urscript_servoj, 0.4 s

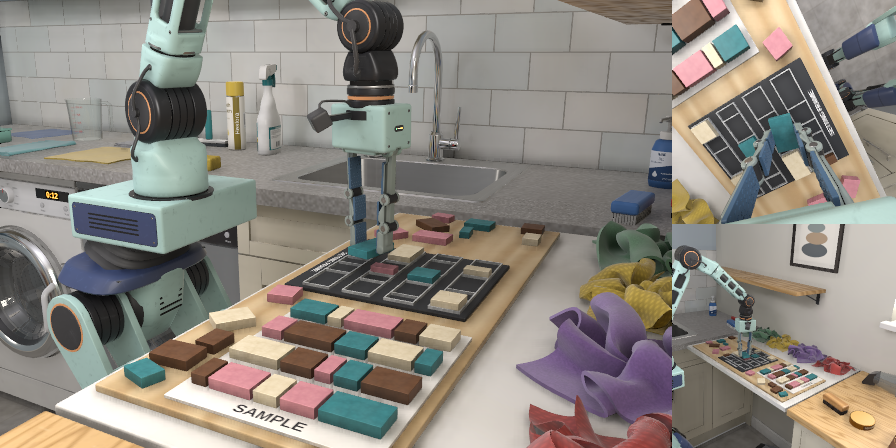R joints 15 18 6 113 -2 49 -83, 459 -70 72, 1 1 -100, -97 26 -1, 35. Torso joints 347. Base. Camera 827 -864 325, -45 85 -26, 88 47 0
servoj([0.2572, 0.3147, 0.1051, 1.9648, -0.0300, 0.8520, -1.4504])
rq_move(190)
set_torso([0.347])
set_base([0.000, 0.000, 0.0000])

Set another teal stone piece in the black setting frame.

servoj([0.4007, 0.2786, 0.1091, 2.0637, -0.0404, 0.7948, -1.8154])
rq_move(201)
